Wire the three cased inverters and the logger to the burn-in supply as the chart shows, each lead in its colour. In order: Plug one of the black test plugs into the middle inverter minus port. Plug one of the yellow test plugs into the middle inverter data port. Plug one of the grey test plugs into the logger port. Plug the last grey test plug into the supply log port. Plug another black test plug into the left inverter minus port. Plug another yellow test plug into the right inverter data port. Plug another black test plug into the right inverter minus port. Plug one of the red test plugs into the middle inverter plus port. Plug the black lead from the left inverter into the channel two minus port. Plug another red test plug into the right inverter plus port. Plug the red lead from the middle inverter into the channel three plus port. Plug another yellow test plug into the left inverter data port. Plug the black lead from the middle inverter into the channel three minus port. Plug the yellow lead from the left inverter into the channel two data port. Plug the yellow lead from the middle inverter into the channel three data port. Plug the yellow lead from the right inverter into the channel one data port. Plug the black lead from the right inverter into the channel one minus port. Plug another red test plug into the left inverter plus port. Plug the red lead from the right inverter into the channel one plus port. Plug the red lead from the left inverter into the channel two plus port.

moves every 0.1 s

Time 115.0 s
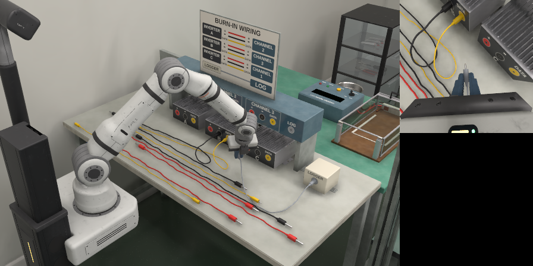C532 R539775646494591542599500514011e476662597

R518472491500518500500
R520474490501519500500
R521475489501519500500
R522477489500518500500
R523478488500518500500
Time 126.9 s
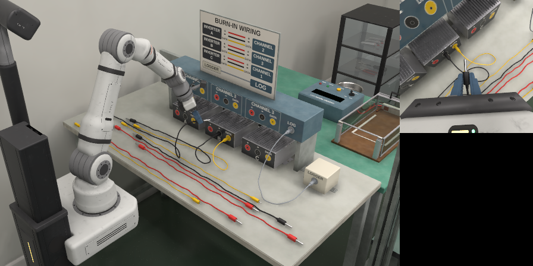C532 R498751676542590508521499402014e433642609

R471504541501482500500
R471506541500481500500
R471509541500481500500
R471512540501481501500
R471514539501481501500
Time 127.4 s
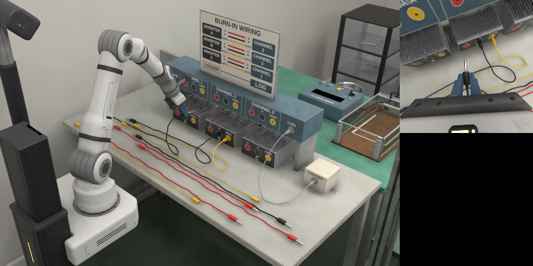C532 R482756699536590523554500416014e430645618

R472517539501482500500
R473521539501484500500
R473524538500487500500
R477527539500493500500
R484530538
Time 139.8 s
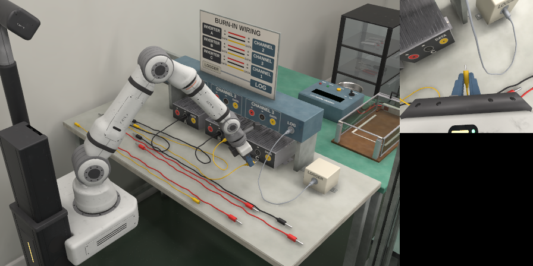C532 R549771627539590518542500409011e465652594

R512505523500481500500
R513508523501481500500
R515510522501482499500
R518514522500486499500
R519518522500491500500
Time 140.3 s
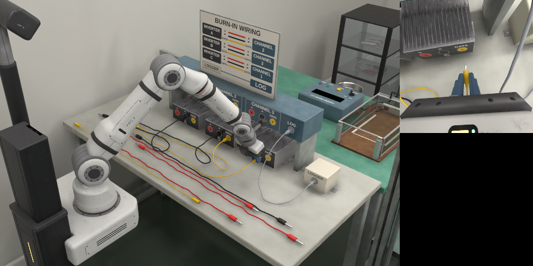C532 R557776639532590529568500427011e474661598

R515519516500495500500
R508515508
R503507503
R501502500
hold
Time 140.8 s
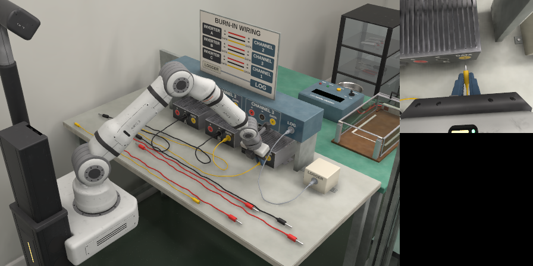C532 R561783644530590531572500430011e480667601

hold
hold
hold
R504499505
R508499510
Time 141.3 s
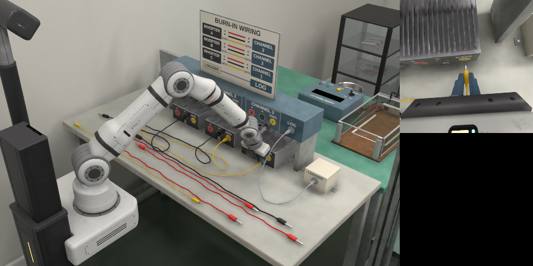C532 R562783645530590531571500430011e480668601

R507500509
R505500506
R504499504
R503500503
hold
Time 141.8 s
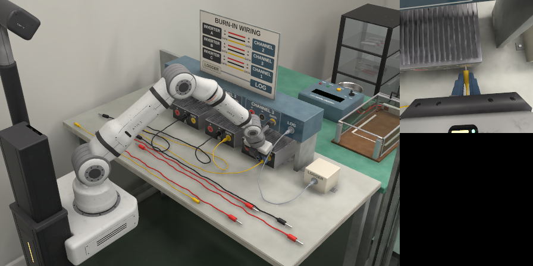C532 R565783648530590531571500430011e481670603

hold
R503499503
R505499505
R507499507
R507499508
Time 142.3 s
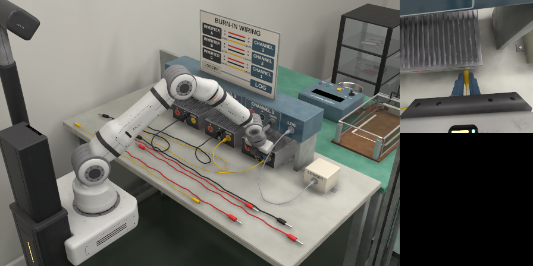C532 R566783649529591530571500430011e482672603

R508500508
R508500508
hold
hold
R502500503
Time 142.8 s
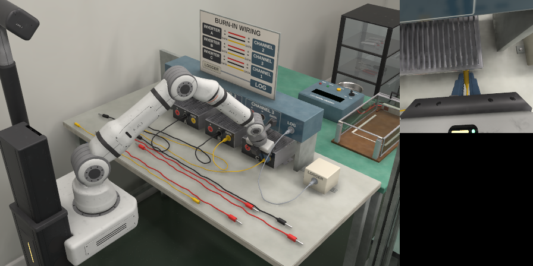C532 R567783650529591530572500430011e483673604

R499500500
R499500499
hold
R499499499
hold
R499499499500500500513
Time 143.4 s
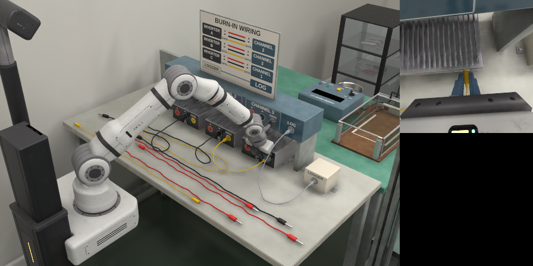C532 R567783650530590531572500430011e482672603

hold
hold
hold
R499499499
R494494495
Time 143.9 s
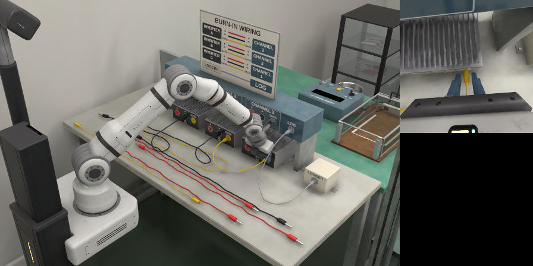C532 R566782649530590531572500430024e482671603

R490487489500501500500
R485479481500505500500
R483476475500510500500
R484479472500515500500
R487485470500518501500
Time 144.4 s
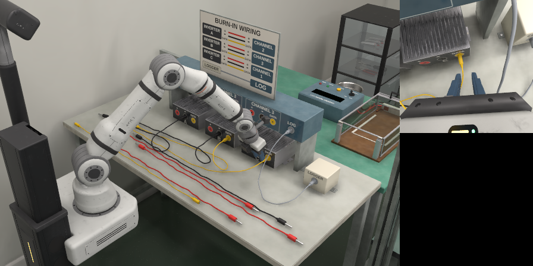C532 R558772637536590525558500419024e473659598

R491489469500519501500
R493492467500518500500
R494496466499518500500
R496498465499519501500
R497499465500519501500
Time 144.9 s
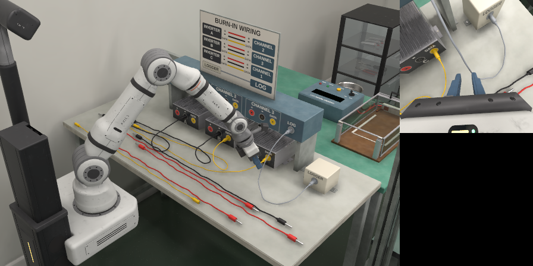C532 R555769619541590512526500404024e467652592

R498500464500519500500
R498500464500519500500
R499500465500519500500
R500500464499519500500
R502500465499519501500
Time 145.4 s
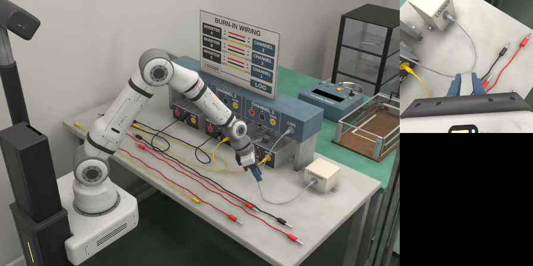C532 R554769601543590498495500400024e465650586

R504500465500519501500
R506500465500519500500
R509500466500519500500
R511500468500518500500
R515500470500518500500
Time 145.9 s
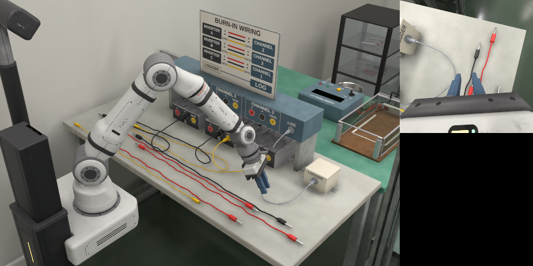C532 R558769583539591484461500408024e469652582

R519500471499519500500
R520502473499519500500
R521506475500518500500
R519515477500515500500
R517523480500511500500
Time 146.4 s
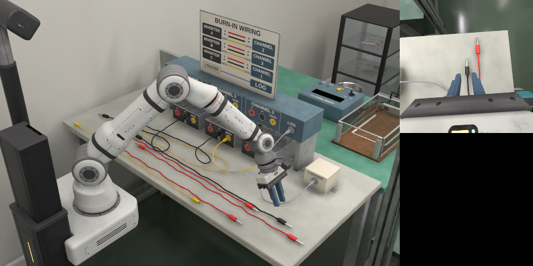C532 R569772568531591472432500426024e479661578

R511523487500506500500
R505518495
R501509499
hold
hold
hold
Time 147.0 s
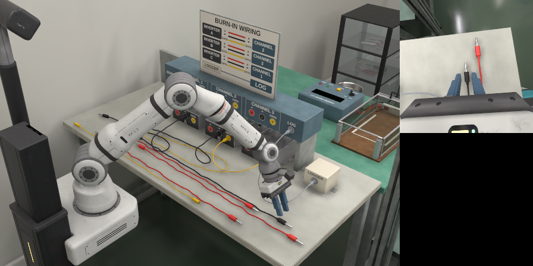C532 R572780565530591470429500430024e484666577

R499506500
R499512500500499500500
R500517500
R500518500500499500500
R500516500
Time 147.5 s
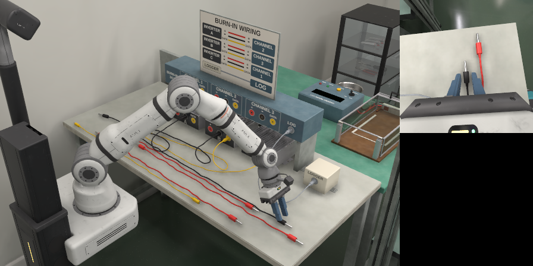C532 R572786565530591470429500429024e487670577

R500512501
R500508500
R500505500
R500503500
R499503500
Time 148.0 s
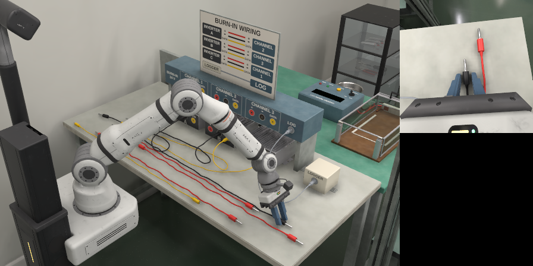C532 R572791565530591470430500429024e489672578

hold
hold
R500501500500500500476
hold
hold
hold
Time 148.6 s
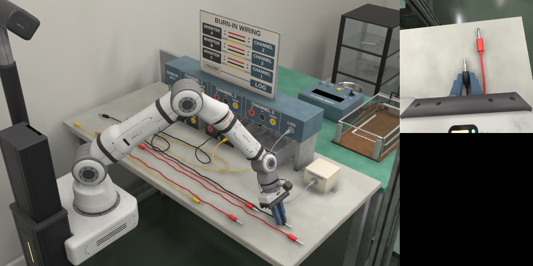C532 R571792565530591470430500429015e489672578

hold
hold
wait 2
R497493504
R494483507500498500500
R491473512500494500500
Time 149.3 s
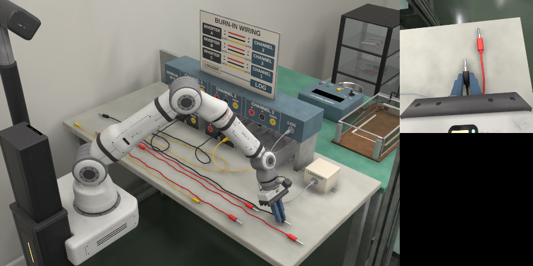C532 R570788566531591471431500428014e487670578

R488468515500489500500
R487468517500485500500
R487470518500483500500
R487473519500482500500
R487476521500482500500
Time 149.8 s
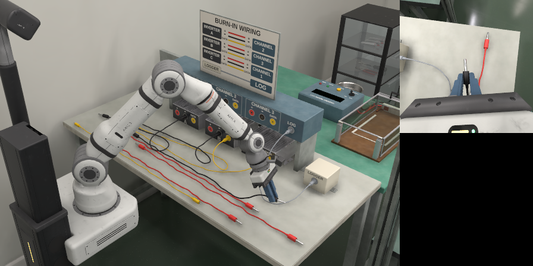C532 R564772576538590480453500412014e474656580

R485478523500482500500
R484481525500482500500
R483485527500482500500
R482489529500481501500
R482494530501481501500
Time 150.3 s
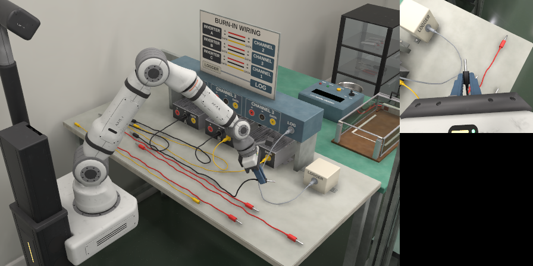C532 R555763590542590494486499401014e462647581

R482497531501482500500
R483500532500482499500
R484502533500482500500
R486503534500482500500
R489503535501481500500
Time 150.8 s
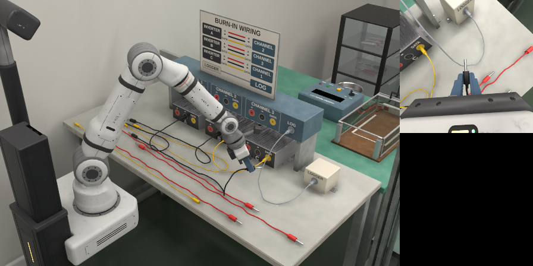C532 R546763608542590508520499402014e457645585

R491504535501481500500
R493505535500482500500
R496505536500482500500
R498506536500481500500
R500507536500481500500
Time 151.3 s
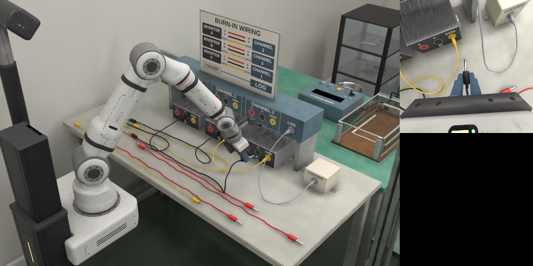C532 R542766627537590522553500415014e459647591

R501509536501482500500
R504514541501485500500
R508520543500489500500
R512526535
R513529523
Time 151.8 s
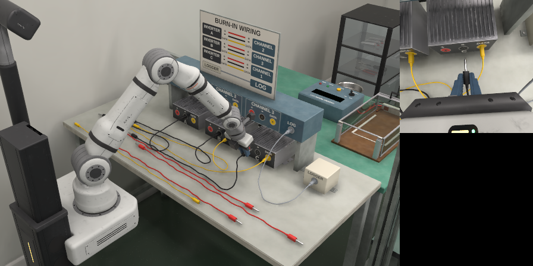C532 R546775648530591530571500430014e469657601

R511524512501500499500
R506518506
R502509502
hold
hold
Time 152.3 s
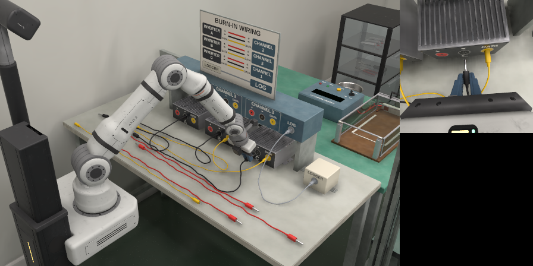C532 R549783652531590531571500430014e474663605

hold
hold
R500500500
R501500500
R504500503
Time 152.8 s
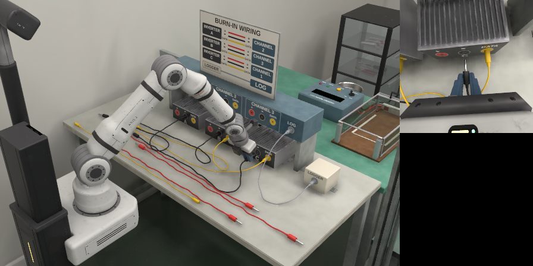C532 R549783652531590531571500430014e474663605

R506500506
R505500506
R505499505
R506499506
R506500507
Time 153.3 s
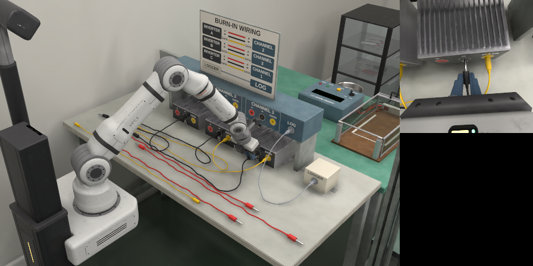C532 R552783655531590531571500430014e475666606

R507500507
R507499506
R508499507
R509499509
R508499508
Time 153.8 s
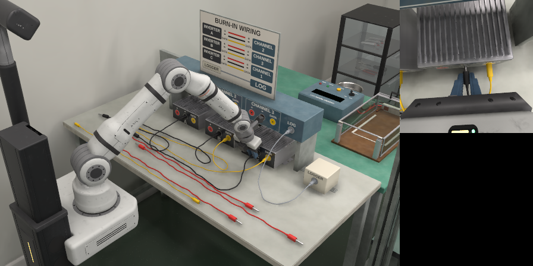C532 R555783657530591530571500430014e477668608

R510499510
R511499510
R509499509
hold
hold
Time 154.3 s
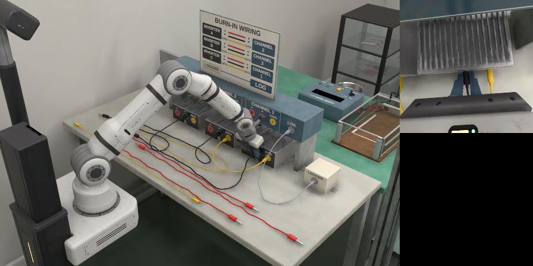C532 R557783660529591530571500430014e478670609

hold
hold
R502499502
R500499500
R500499499
hold
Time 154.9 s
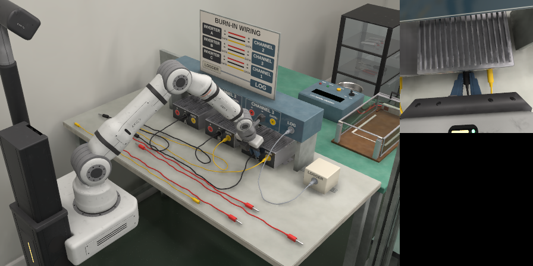C532 R557783660530590530571500430014e478669609

hold
R500499499501500499511
hold
hold
hold
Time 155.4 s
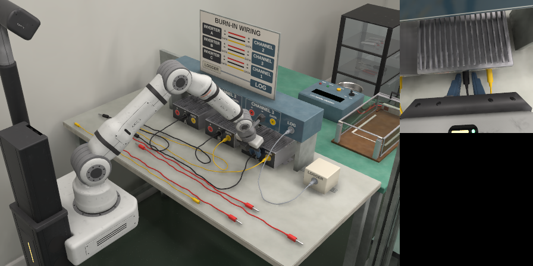C532 R557783659531590531571500430025e478669609

R497496499500500500500
R494488497
R487480496500499500500
R476475496500496500500
R466477500500492500500
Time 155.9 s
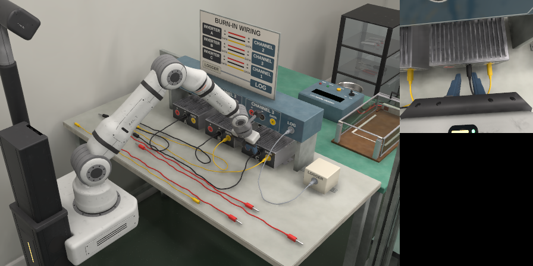C532 R551776658530590532573500432025e472662606

R460485505500487500500
R458494508500484500500
R458499510499483501500
R457500512499482501500
R457501512500482500500
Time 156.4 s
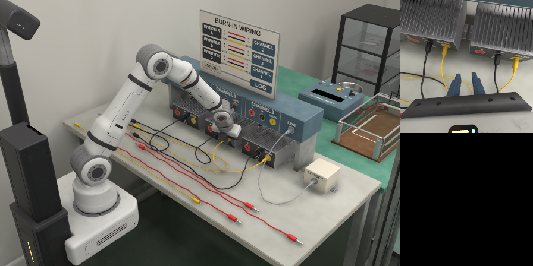C532 R529772663519590538590500456025e461653605

R457501511500482500500
R458501511500482501500
R458501511500482501500
R457501511500482500500
R457500511500482500500
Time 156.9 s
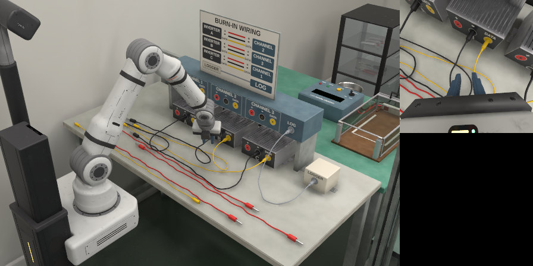C532 R505772669506590543599499488025e454649607

R458500511500482501500
R458501510500482501500
R457501510500482500500
R457501510500482500500
R457501510500482501500
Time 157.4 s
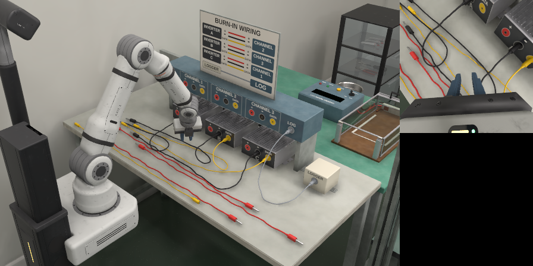C532 R482773674491590542598500522025e446647610

R458501510500482501500
R458501510500482500500
R458501510500482500500
R458502510500482500500
R457503510500483500500
